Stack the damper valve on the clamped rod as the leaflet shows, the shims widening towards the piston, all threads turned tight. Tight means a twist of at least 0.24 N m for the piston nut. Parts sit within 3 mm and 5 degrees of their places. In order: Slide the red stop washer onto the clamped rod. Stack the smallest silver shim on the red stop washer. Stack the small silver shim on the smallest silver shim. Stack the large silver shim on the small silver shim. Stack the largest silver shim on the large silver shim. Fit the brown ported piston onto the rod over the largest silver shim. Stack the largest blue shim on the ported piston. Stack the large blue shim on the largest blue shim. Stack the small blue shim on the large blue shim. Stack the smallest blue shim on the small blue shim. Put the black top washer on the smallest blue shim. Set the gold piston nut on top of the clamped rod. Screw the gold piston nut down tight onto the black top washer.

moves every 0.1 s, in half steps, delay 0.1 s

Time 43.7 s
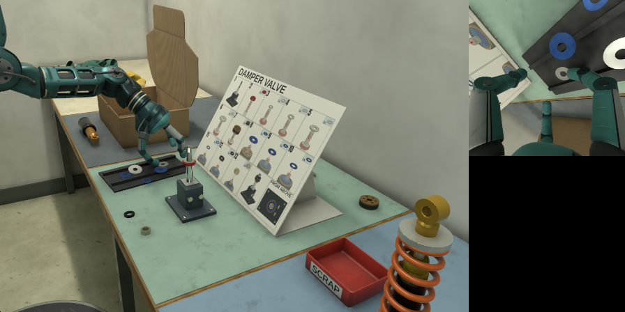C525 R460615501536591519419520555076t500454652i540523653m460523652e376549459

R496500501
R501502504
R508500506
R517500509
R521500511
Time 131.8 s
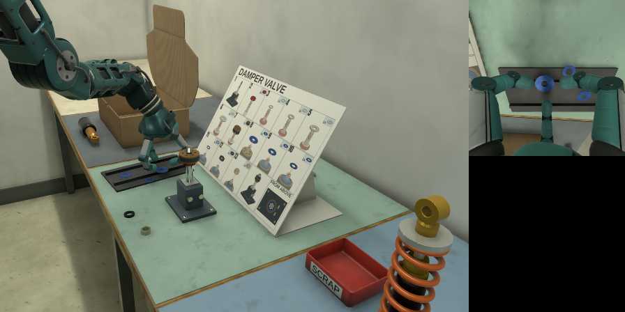C525 R455617485500600500401500490046t500468637i527516637m473516637e420538424

R504522502i498499500m502499500
R501516501t500500499i497499499m502499499
Rt500502500i500500501m500500501
hold
hold
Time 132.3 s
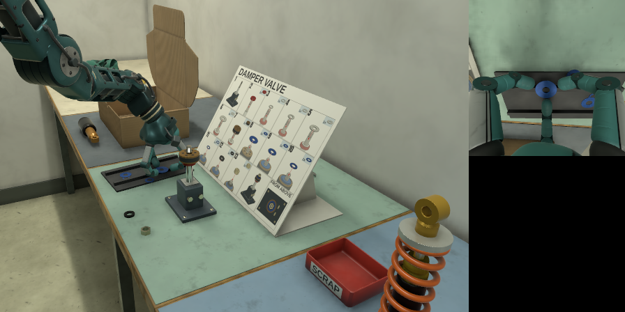C525 R456622485500600500401500490041t500470636i524514636m476514636e421537426

Rt500505500i496497500m504498500
hold
Rt500504500i495497500m504497500
Rt500503500i495497500m504498500
Rt500503500i496497500m504498500
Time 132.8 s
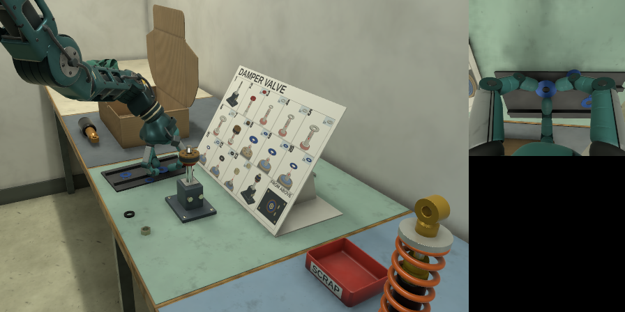C525 R456622485500600500401500490031t500476636i520512637m479512636e421537426

Rt500503500i495497500m504497500
Rt500499499i498499499m502499499
Rt500501498i496498497m504498497
Ri496497496m505497496
hold
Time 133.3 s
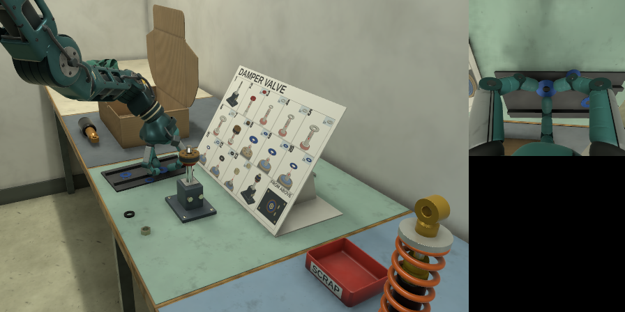C525 R456622485500600500401500490028t500476636i518510637m481511637e421537426

Rt500502499m504498497
hold
Rm503498498
R500496500
R500488500
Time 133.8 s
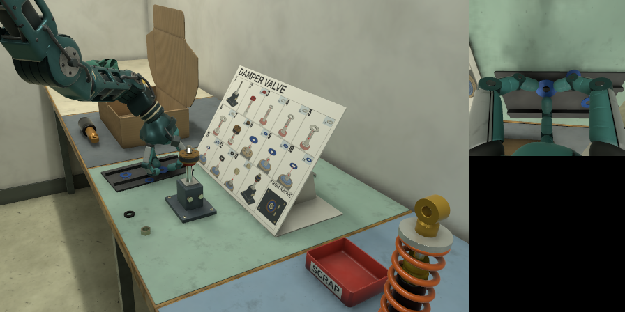C525 R456622485500600500401500490028t500476636i518511636m481511636e421537426

R500478497
R503468494
R511458479
R524446459
R535438438500498500500
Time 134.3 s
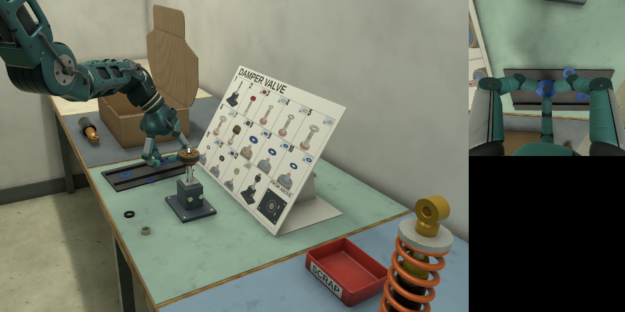C525 R457614483500600500401500490028t500476636i518511636m481511636e420540421

R543432425500496500500
R546430420500494500500
R547428419499494501500
R546430423499494501500
R544434427
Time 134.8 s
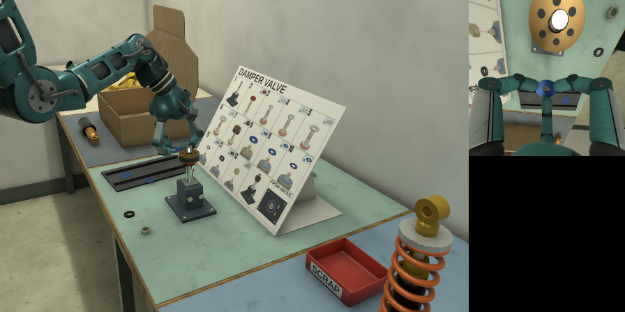C525 R469596463500600501401500486028t500476636i518511636m481511636e419546404

R538442432499496499500
R532450443
R525464456
R523480466500498500500
R514498477
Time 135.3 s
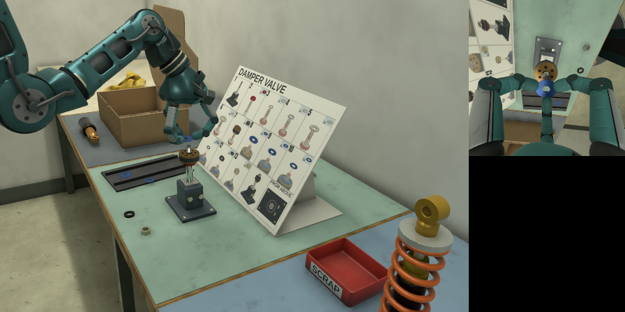C525 R477583448500600501401501483028t500476636i518511636m481511636e419547398

R508512488
R502514496
R500508500
hold
hold
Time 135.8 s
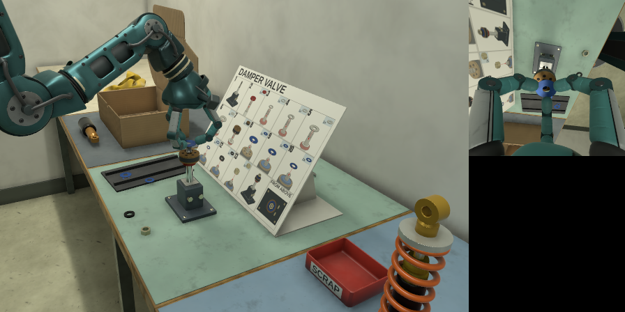C525 R479585446500600501402500483028t500476636i518511636m481511636e418547396

hold
R503502503t500503498i497497498m503498499
R505502506
R504502504
R501504501
R500510500
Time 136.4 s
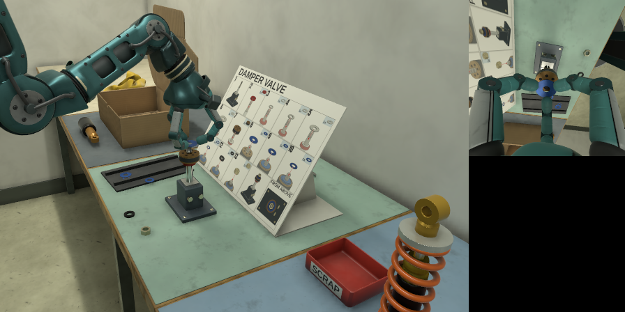C525 R479585446500600501402500483028t500476636i518511636m481511636e419547397

R500516500i497497498
R500518500i497497498
R500520500i497497498
R501516501i497497498m502498499
R500510500i498497499m502499499
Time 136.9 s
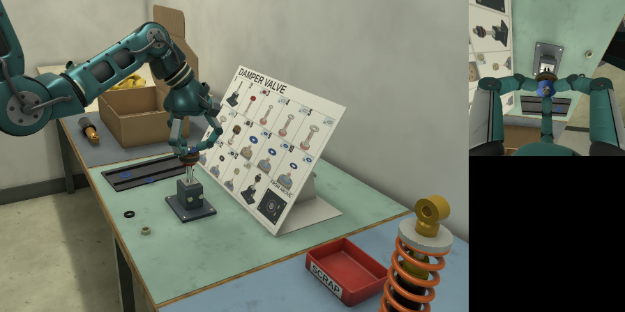C525 R479589446500600500402500483028t500476636i518511636m481511636e418547396

Rt500501500i499499500m501500500
Rt500499500i501500500m499500500
Rt500498500i501501500m499501500
Rt500497500i502501500m498501500
Rt500497500i503502500m497502500
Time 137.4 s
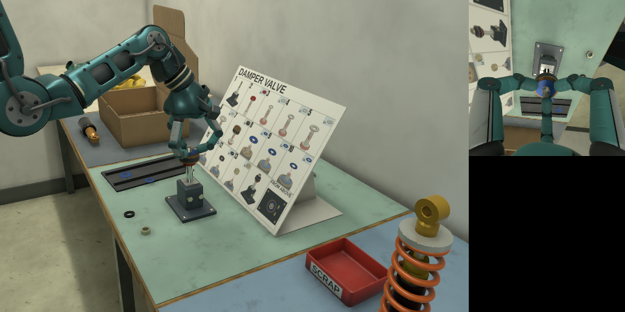C525 R479590446500600501402500483030t500475636i519511636m480511636e418547396

Rt500495500i506504500m494503500
Rt500497500
R500500500
hold
hold
hold
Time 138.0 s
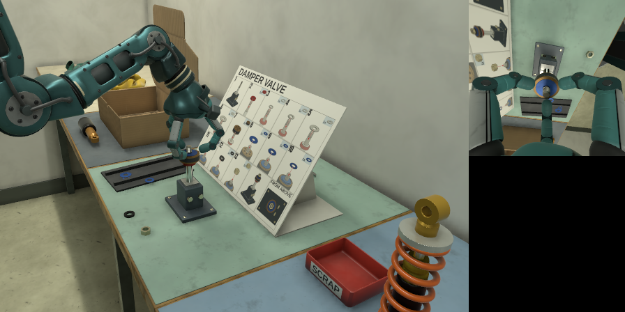C525 R479590446500600501402500483042t500470636i525515637m474515637e418547396

R500478500t500495505i506504506m494504506
R496458504499498501500t500490511i511507513m489506513
R474452516498494504500t500485515i512507513m488507513
R449466530497490506500t500485511i514508510m487508510
R429496541495486507500
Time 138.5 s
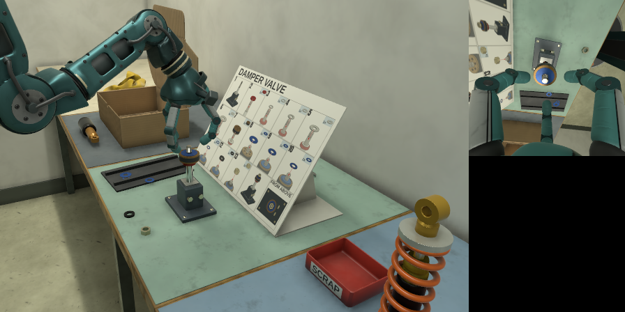C525 R476583448499600500402499480068t500458649i537521649m463521649e419547397

R419526547497482508500
R416544547495480510500
R417550549497480511500t500498500
R419550547497480511500
R419550547497480511500
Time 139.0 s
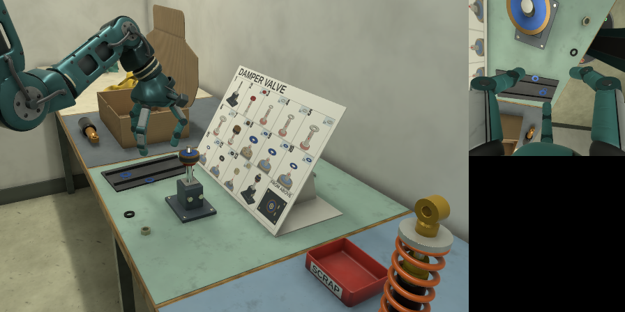C525 R455591461492600495407491464084t500450652i544525652m456525652e415547399

R417548549497480511500
R419548547498482510500
R423546546498482510500
R429544541497486508500
R443542533500490506500
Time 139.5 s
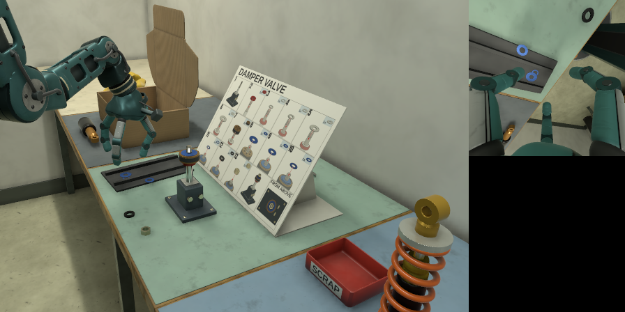C525 R434603473484598489416481450084t500450652i544525652m456525652e413546404

R461542522500494503500
R480536513500496503500
R494526505
R500514500
hold
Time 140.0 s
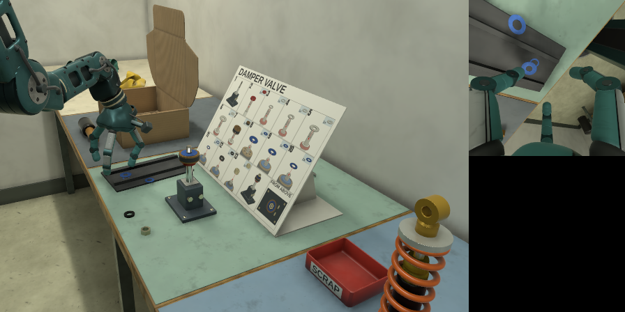C525 R426612477483598488418479446084t500450652i544525652m456525652e412545409

hold
R500512500
R500522500
R500522500
R500516500
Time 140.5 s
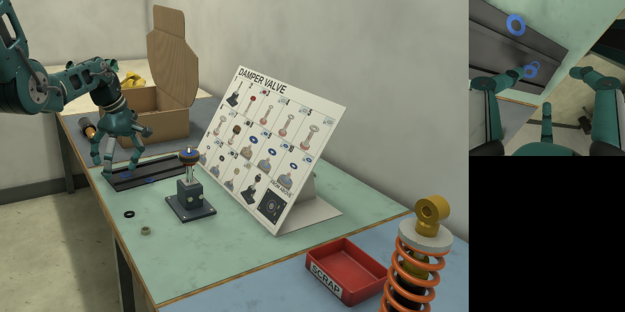C525 R426615477483598488418479446084t500450652i544525652m456525652e412545410

R496508498
R492502494
R486500491
R484500488
R481500485
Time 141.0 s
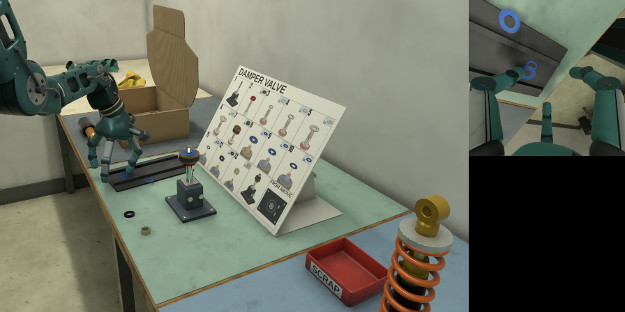C525 R424617476483598488418479446084t500450652i544525652m456525652e411545409

R479500484
R486500491
hold
R500500500
hold
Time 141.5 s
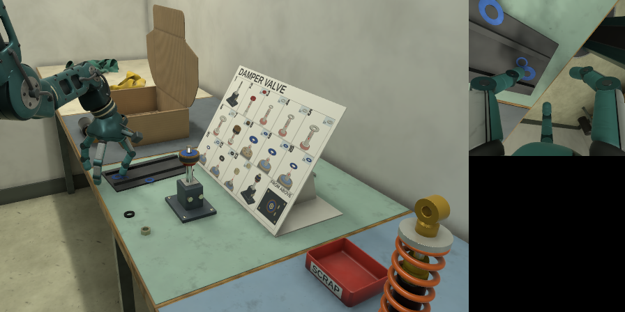C525 R421617473483598488418479446084t500450652i544525652m456525652e410546406

hold
R499500501
hold
R490500495501500499500
R481500488
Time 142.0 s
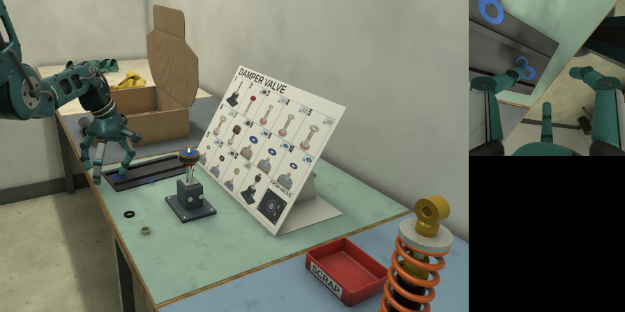C525 R421617473483598488418479446084t500450652i544525652m456525652e410546406

R477500483
R479500484
R488500490
hold
hold
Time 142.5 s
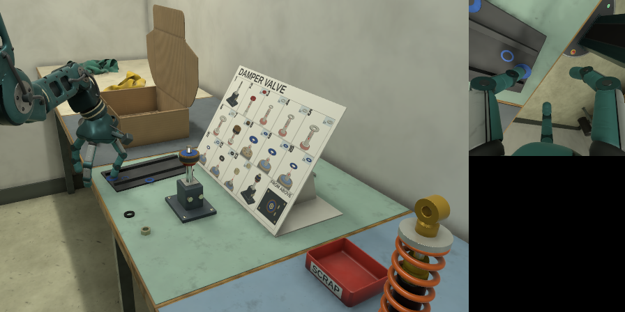C525 R416617470483598489418480446085t500449652i544525652m456525652e409547402

R501496501
R501494501
R504494504
R507496507
R508500509
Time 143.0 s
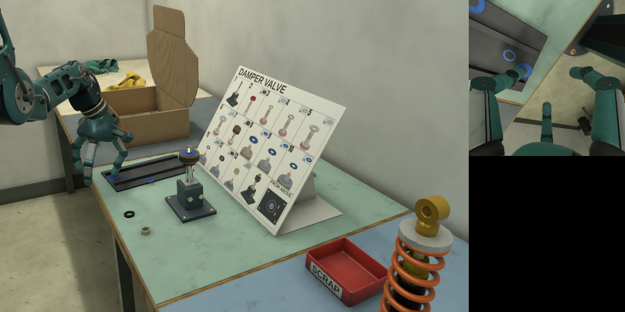C525 R417616471483598489418480446085t500450652i544525652m456525652e409547402

R508504509
R505506506
R503506503
hold
R500502500
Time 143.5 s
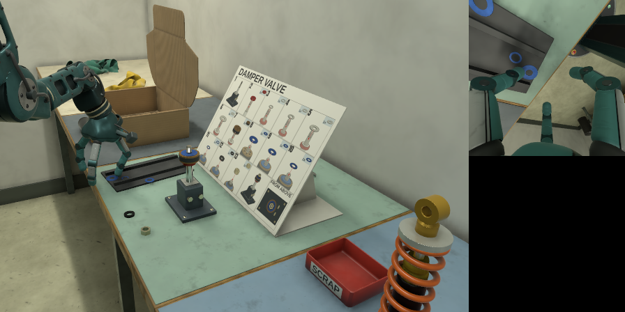C525 R418617472483598489418480446085t500450652i544525652m456525652e409546404

R497500497
R495500494
R492500491
R490500493
R492500494
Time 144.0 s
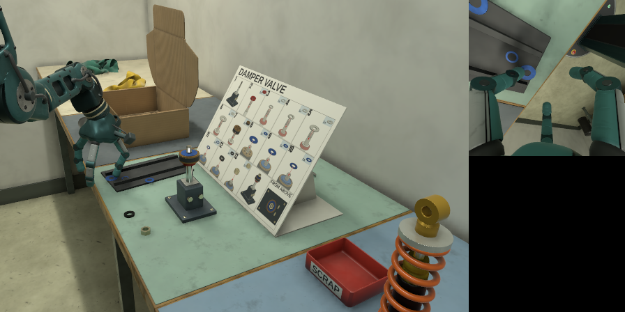C525 R417617471483598489418480446085t500450652i544525652m456525652e409547403

R493500495
R496500496
hold
hold
R501496501t500503500i498499500m502499500
R506490503t500508497i493496498m507496497
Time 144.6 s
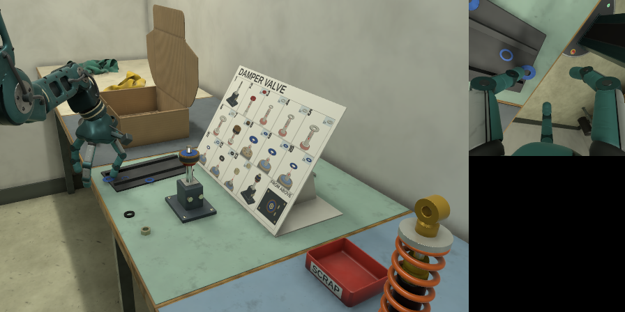C525 R416617470483598489418480446085t500450652i544525652m456525652e409547402

R507474505501498499500t500512492i490494493m510494492
R507464505504496496500t500512490i490494491m510494490
R517478509509490489500t500512487i490494486m511494487
R526502514514484482500t500511491i490494490m510494491
R528526515516482479500i491495493m509495494
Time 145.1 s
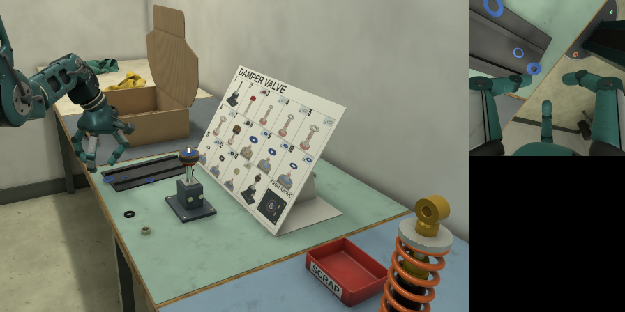C525 R419612472489599492420487441051t500467640i530517640m471517640e409547400

R521536514515482481500i497498498m502499498
R511536506t500502499i497498499m503498499
R504528502t500501500i499500500m501500500
R501516501501500499500t500499502i490494495m510494495
Rt500500501i499499500m501499500
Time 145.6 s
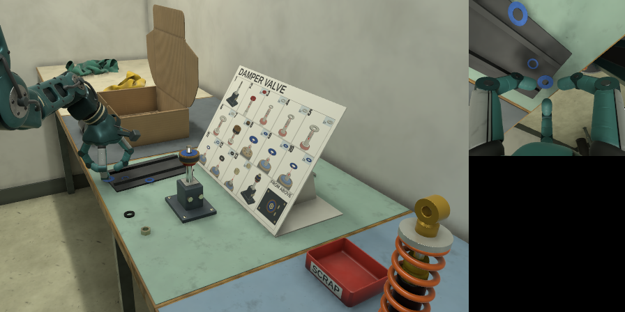C525 R423619474500600500426500433037t500473637i523514636m477513636e408548398

Rt500502500
hold
hold
Rt500500499
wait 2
R500510500500504500500
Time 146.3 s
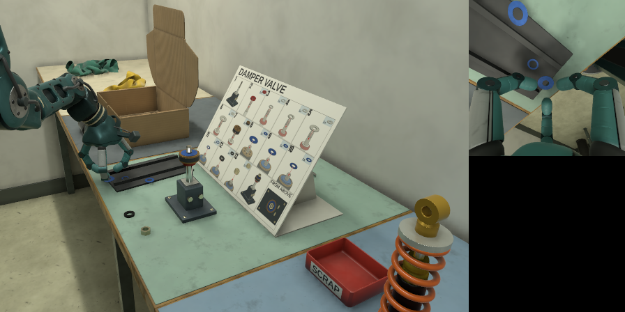C525 R423620474500600500426500433035t500474636i522513636m478513636e408548398

R500522500500508500500
R500522500500508500500
R500516500
hold
hold
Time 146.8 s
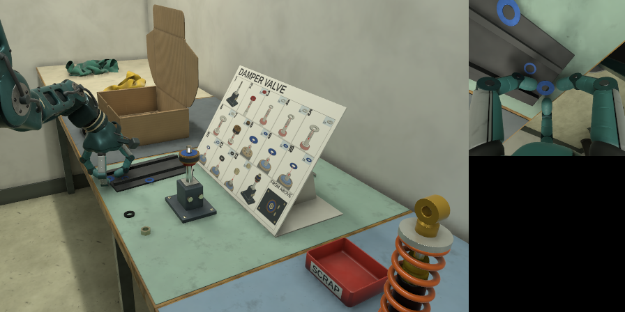C525 R423624474500600500423500437035t500474636i522513636m478513636e408547400

R500500500
Rt500505500i496498500m504498500
hold
Ri496498500m504498500
Rt500503500i496498500m504498500
Rt500503500i496498500m504498500
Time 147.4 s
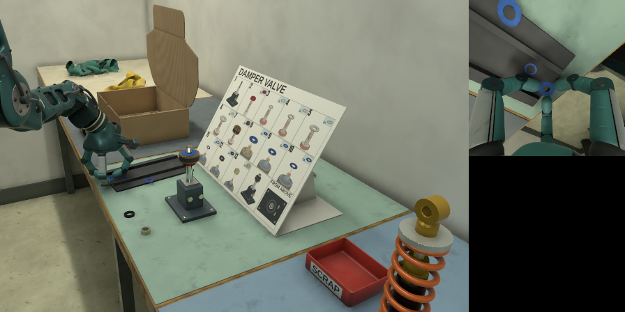C525 R423624475500600500423500437026t500479636i519511636m482511636e408547400

Rt500503500i496498500m504498500
Rt500499499i499499499m501499499
Rt500501498i496498497m504498497
Rt500502498i495497496m505497496
Ri496498497m504498497
